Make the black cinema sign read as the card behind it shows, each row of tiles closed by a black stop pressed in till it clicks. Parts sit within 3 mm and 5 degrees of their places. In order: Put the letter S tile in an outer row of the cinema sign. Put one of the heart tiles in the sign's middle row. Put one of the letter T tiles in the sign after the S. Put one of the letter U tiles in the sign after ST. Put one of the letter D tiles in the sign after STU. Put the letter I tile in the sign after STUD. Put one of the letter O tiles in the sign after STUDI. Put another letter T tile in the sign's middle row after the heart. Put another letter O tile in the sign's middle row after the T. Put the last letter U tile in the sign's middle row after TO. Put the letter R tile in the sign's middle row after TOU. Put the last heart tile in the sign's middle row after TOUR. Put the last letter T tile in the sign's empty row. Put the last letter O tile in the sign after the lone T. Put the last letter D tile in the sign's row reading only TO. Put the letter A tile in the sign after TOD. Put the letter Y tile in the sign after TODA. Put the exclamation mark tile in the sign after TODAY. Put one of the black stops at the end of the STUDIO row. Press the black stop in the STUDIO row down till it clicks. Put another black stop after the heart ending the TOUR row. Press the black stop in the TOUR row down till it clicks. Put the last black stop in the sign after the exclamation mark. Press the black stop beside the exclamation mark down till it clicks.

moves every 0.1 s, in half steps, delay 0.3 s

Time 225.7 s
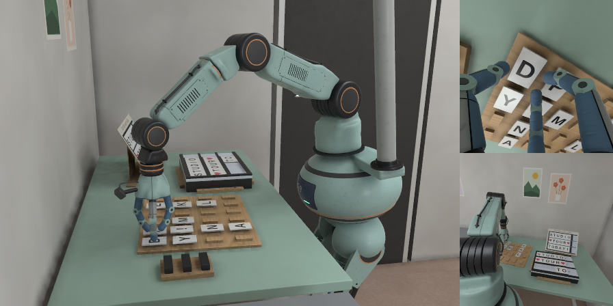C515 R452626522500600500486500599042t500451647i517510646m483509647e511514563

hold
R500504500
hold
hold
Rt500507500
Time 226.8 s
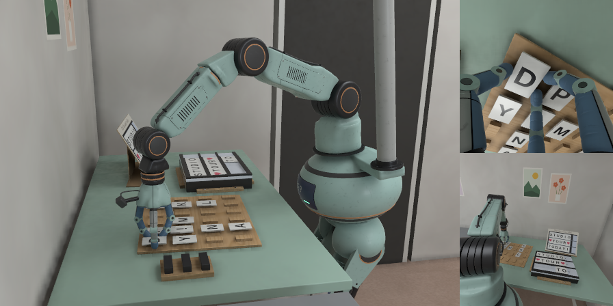C515 R452631522500600499487501599039t500456647i516510647m483510647e510517562

Rt500507499m501495498
Rt500506500i499495499m502495499
hold
hold
R500482500
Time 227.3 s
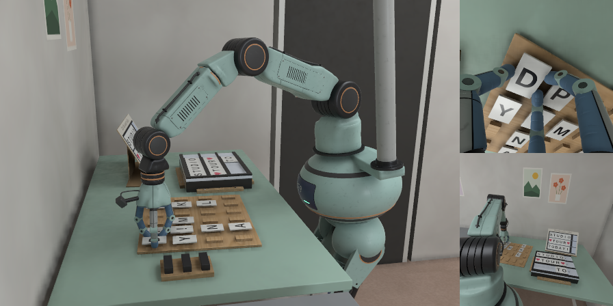C515 R452631522500600499487501599038t500459647i517511647m484511647e510517562

R499460503
R502432511
R506418524
R513428553
R520452582
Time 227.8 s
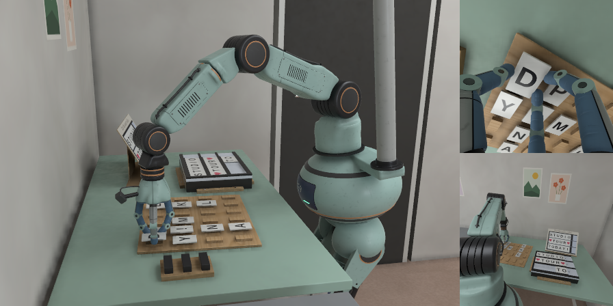C515 R452626522500600499487501599038t500458647i517510647m484511647e512511564

R524476599499498498500
R525492608
R525500608499500498500
R525500605499500498500
R525500608499500498500
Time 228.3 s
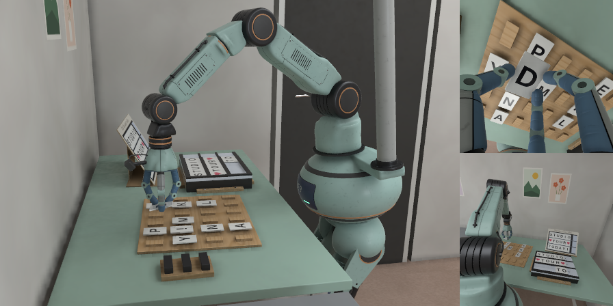C515 R455612538499600498486501599037t500459647i517510647m484511647e517496574

R525500608499500498500
R526500607
R526500607499498498500
R523500606
R525502608499500498500
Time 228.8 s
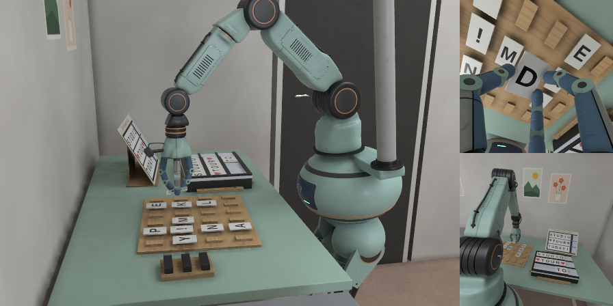C515 R462612568500600496486504599037t500459647i517510647m484511647e520486589

R523502606
R523500606500500500500
R525500605500498500500
R525500605499498498500
R523500606499500498500
